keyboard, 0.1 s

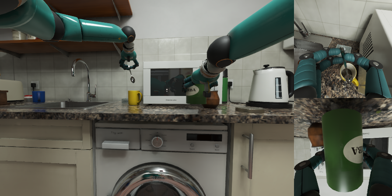R 223 -22 496, 14 35 93, -99 1 14, 72, tips 0 -44 145, 12 46 146, -12 44 146. L -119 -163 736, -12 49 86, 99 1 13, 4, tips 0 11 129, 12 -14 130, -12 -7 131. Camera 81, 0 5 100, 100 0 0

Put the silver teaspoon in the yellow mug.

R> a11 f5 w14 q1 x15 L> d2 f8 w8 k1 j1 x3
